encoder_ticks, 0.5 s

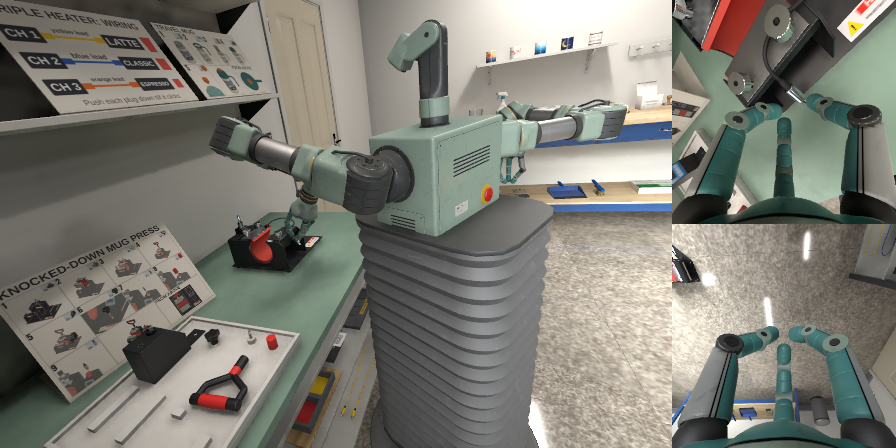R joints 92 129 -86 121 -127 116 137, 105 -587 978, 0 0 -100, 100 -6 0, 14, tips 0 -15 147, 13 8 146, -13 7 146. L joints 112 23 -128 126 -141 90 0, 480 163 949, 44 25 -86, 21 -96 -17, 24, tips 0 37 146, 10 -6 147, -10 -6 147. Torso joints 372. Base. Camera -417 635 1372, 75 -54 -38, -63 -76 -15
3089,3519,1064,3430,602,3367,3606,14,0,-15,147,13,8,146,-13,7,146,3327,2310,596,3485,446,3072,2050,24,0,37,146,10,-6,147,-10,-6,147,372,0,0,2048

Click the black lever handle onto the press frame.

3089,3518,1064,3430,602,3367,3606,14,0,-15,147,13,8,147,-13,8,147,3388,2325,627,3490,515,3082,1999,25,0,38,146,11,-6,147,-10,-6,147,372,0,0,2048
